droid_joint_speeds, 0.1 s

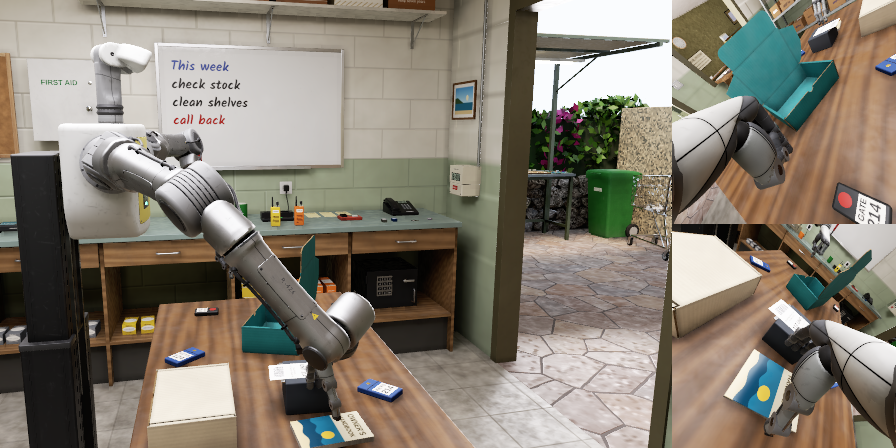R joints 53 76 -107 60 -17 64 42, 495 -534 82, 0 1 -100, -7 100 1, 104, tips 8 -16 129, 25 118 131, 6 119 132, -11 119 128. L joints 58 86 -122 134 -39 -27 102, 358 250 138, 6 -6 -100, -70 70 -8, 0, tips 22 -48 87, 19 -51 134, 6 -47 80, -11 -43 72. Torso joints 866. Base. Camera 281 -1539 619, 23 96 -17, 97 -23 0

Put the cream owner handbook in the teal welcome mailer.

[-0.16, -0.20, 0.03, -0.25, 0.09, 0.00, -0.12, 0.00, 0.000, 0.000, 0.000, 0.000, 0.000, 0.000, 0.000, 0.000, 0.000, 0.000, 0.000, 0.000, -0.01, 0.00, 0.00, 0.00, -0.01, 0.00, 0.00, 1.00, 0.000, 0.000, 0.000, 0.000, 0.000, 0.000, 0.000, 0.000, 0.000, 0.000, 0.000, 0.000, 0.000, 0.000, 0.000, 0.00]
